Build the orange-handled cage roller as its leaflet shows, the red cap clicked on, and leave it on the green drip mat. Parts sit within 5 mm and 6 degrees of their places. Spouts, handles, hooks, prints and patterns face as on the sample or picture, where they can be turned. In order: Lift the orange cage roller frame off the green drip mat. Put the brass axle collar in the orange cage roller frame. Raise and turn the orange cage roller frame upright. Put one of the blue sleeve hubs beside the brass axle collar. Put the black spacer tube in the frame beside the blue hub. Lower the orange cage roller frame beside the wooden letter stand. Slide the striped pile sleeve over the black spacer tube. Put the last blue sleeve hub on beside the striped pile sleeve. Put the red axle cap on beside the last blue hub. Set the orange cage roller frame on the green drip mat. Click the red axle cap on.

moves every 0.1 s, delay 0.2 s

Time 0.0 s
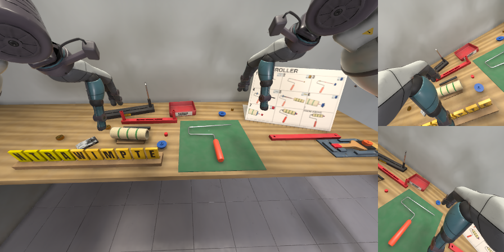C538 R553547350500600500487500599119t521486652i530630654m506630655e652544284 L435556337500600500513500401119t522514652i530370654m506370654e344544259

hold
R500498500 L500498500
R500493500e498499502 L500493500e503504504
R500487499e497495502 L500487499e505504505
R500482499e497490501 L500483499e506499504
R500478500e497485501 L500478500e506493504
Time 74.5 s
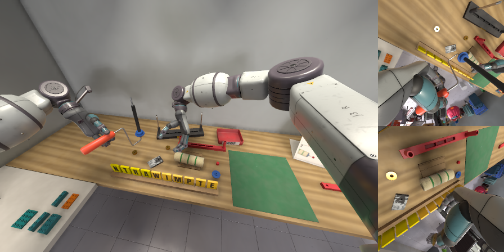C538 R475617360441544433572566479078t521509653i530607654m506607655e573533338 L419587341585507448506400496021t522464653i530423654m506423654e342566258

R504505503513487499500 L500532514500504500500
R504504504513486499500 L499542519500505500500
R504505503513486499500 L499548522500506500500
R504504503513486499500e495484498 L500550522500506500500e522517527
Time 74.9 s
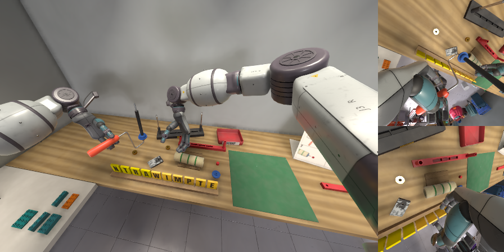C538 R477621361455558432574567508078t521509653i530607654m506607655e572528338 L418600347582507443505400496021t522464653i530423654m506423654e347572265

R504503503512486499500 L500550521500505500500e523516527
R504503502512486499500 L499546519500505500500e524515525
R505505501513486499500 L500542516500504500500t501469489e523515523
R505504502513486499500 L500532512501503500500e517511516
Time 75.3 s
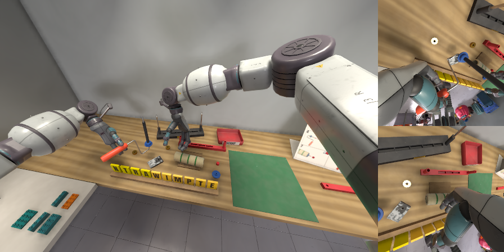C538 R480623363470571436570562535078t521509653i530607654m506607655e570521337 L418622356577505436504400497021t522464653i530423654m506423654e358580277

R505504501513486499500 L500523506e510507509
R505504501513486499500 L500513502
R505503501513486499500 L500506500
R505505500512486499500 L500502499
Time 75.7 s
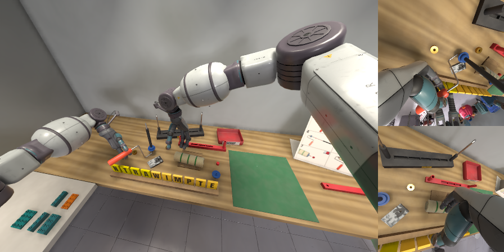C538 R483625364484583446560552561078t521509653i530607654m506607655e571515335 L417632359575505434504400496021t521464653i530423654m506423654e363583281

R505504501512486499500 L500500500500500501500
R505505501513486500500
R505506501513486500500
R505506501512487499500e507497499
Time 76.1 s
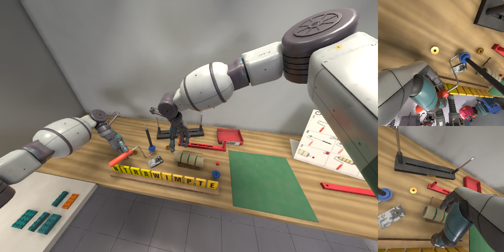C538 R485628365495592460545538581078t521509653i530607654m506607655e572511334 L417633359575506434504400496021t521464653i530423654m506422654e364583281

R505508500511488499500e511508500 Le500500500
R504513500508491500500e509513502
R504516500506494500500 L501499500
R503521500503497500500
